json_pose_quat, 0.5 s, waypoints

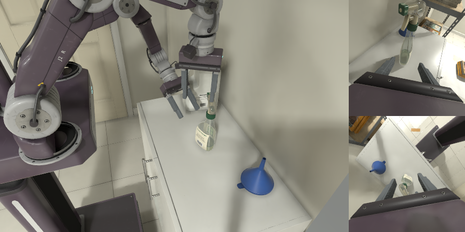R 476 -133 1127, -1 1 -100, -86 50 1, 70. L 508 39 928, 26 -72 -64, -94 -33 -1, 76. Camera 247 -672 1529, 21 74 -64, 96 -29 -3
{"right": {"position": [0.476, -0.133, 1.127], "rotation": [0.003, 0.498, -0.867, -0.005], "gripper": 0.070}, "left": {"position": [0.508, 0.039, 0.928], "rotation": [0.242, 0.738, -0.524, 0.349], "gripper": 0.076}}

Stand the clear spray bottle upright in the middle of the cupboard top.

{"right": {"rotation": [0.002, 0.498, -0.867, -0.004]}, "left": {"position": [0.478, 0.061, 0.958], "rotation": [0.246, 0.737, -0.525, 0.347]}}
